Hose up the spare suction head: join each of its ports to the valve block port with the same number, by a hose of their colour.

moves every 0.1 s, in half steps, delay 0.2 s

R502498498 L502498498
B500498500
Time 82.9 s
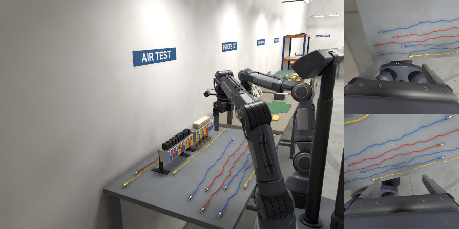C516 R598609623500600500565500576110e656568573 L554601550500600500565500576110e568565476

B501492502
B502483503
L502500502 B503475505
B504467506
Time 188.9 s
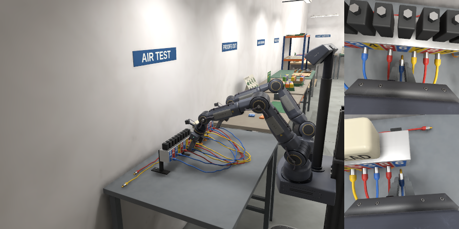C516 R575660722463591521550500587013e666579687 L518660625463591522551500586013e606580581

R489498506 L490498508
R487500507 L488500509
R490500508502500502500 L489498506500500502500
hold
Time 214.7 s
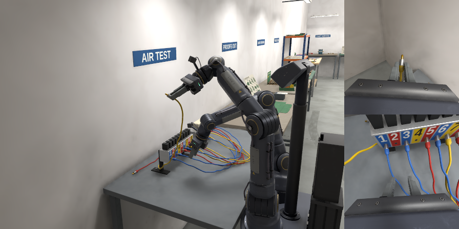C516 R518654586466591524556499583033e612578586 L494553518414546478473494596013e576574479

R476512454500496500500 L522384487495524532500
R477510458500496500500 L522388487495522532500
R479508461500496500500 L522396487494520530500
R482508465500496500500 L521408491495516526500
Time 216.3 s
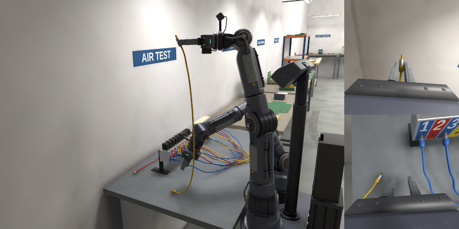C516 R507660565464591522550499586033e598581576 L503501512400500509509500600013e576574484

R504498501 L506498501
hold
hold
hold
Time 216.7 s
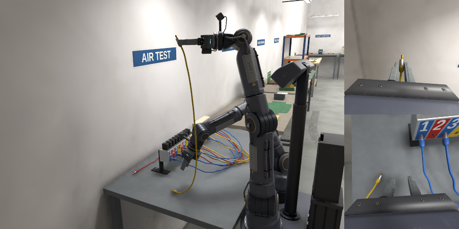C516 R507660566464591522550499586033e598581576 L503501512400500509509500600013e576574484

hold
hold
R493508485497500497500 L499522504499502494500
R481520469494500493500 L490548508497504486500
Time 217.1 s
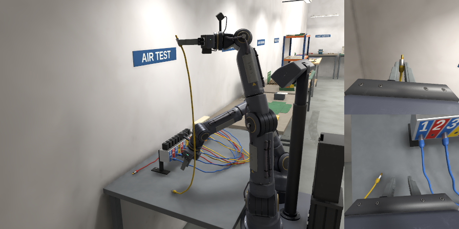C516 R507660566464591522550499586033e599581576 L503501512400500509509500600013e576574484

R467530452493500487500 L480576512494506481500
R461538441490502484500 L477596517493510477500
R458542435488502484500 L475604518493510475500
R460538439491500486500 L477596517493510475500
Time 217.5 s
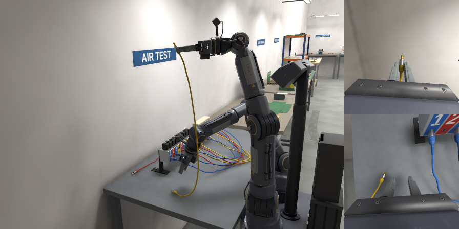C516 R503663560469593519550500586033e591585573 L500510514401508511512502599013e576575476

R470530453493500487500 L485576516493508479500
R481520467494500491500 L492552512495504485500
R490508484 L499526506496502493500
hold
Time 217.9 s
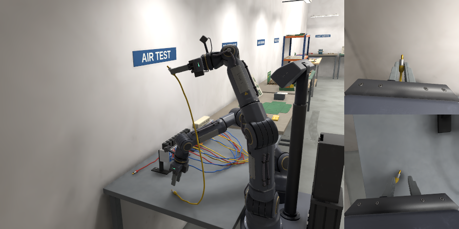C516 R494672547480597513551499586033e577595567 L495531518405526517519504598013e570577464

R502498500
L504498501
hold
hold
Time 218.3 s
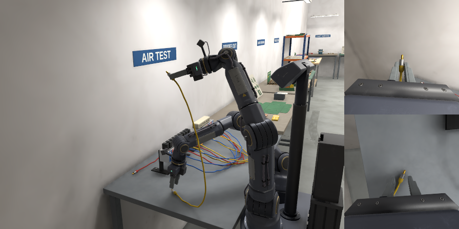C516 R492673545482598511551500586033e574598566 L494534518406529518520505598013e570578463

hold
R504502501503500505497
R504508499507500513500
R504512499510500518500
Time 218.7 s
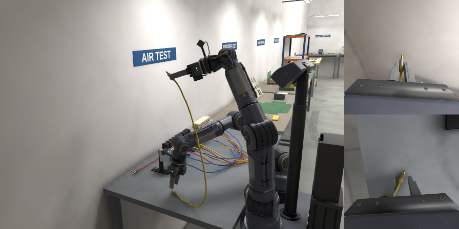C516 R492673545482598511551500586033e574598566 L494534518406529518520505598013e570578463

R504516499510498520500
R504522499510498518500
R502524500510500516500
R502524500
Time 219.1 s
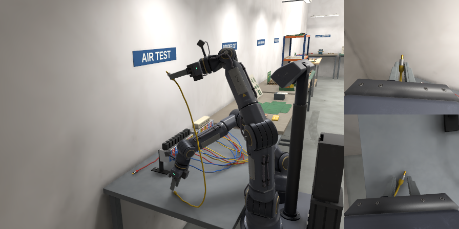C516 R493677544469593518550500586030e579594561 L494534518406529518520505598013e570578463

R502522502503500503500
R502520502
R502516500
hold
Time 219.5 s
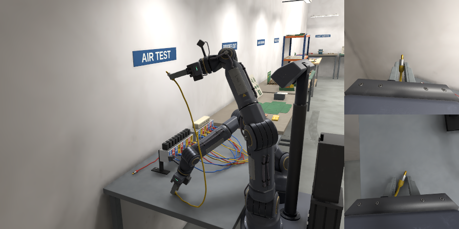C516 R493682544464591521550500586030e579594559 L494534518406529518520505598013e570578463

hold
hold
R504504501500500500470
hold
hold
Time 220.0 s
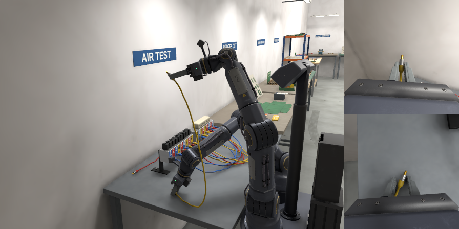C516 R493683544463590522550500586030e579595558 L494534518406529518520505598013e570578463

hold
R502504502
hold
R503492505 L506508509500500498500
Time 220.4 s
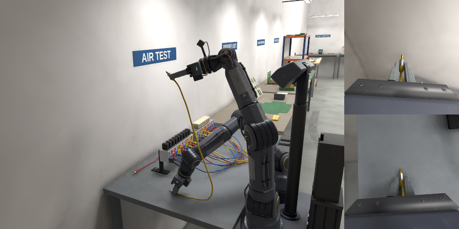C516 R493683544463590522550500586013e579595558 L494534518406529518520505598013e570578463

R506472509 L509526523499502494500
R512444520 L513546540496504491500
R520422535 L518564553496506489500
R527414547 L520578563495506485500
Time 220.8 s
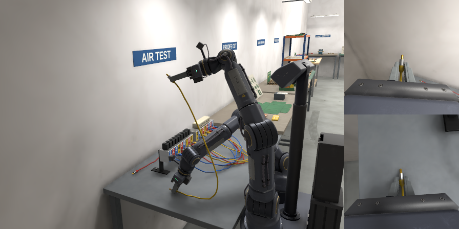C516 R493680546463590522550500586013e580594559 L494538521407532518521505598013e570578463

R528414553 L518582566494506483500
R532418563 L519584568494506483500
R536428572 L521584567494506483500
R540442581 L521584567494506483500e518492525
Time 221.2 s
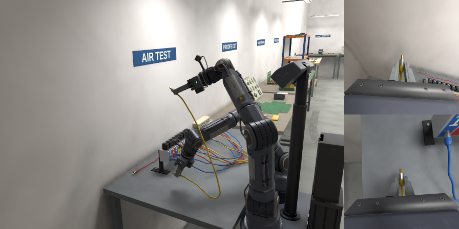C516 R498662556463590521550500586013e589586567 L497555535412542521525506596013e570578464

R543460587 L520582565496506482500e518492529
R546476590 L520582565496508482500e517492533
R547488594 L518584564494508483500
R547496594 L520582563495506485500
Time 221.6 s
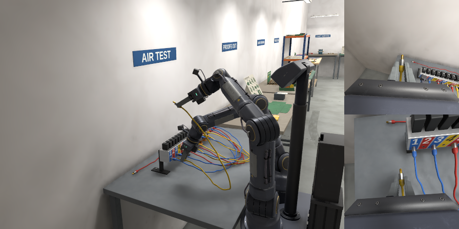C516 R506651574463590521550500586013e601580578 L501574549419554522530506595013e573576469

R549498596 L520584565494506483500
R549498594 L520582565494506483500
R546496592 L520582563495506485500
R547496594 L520584565497508484500
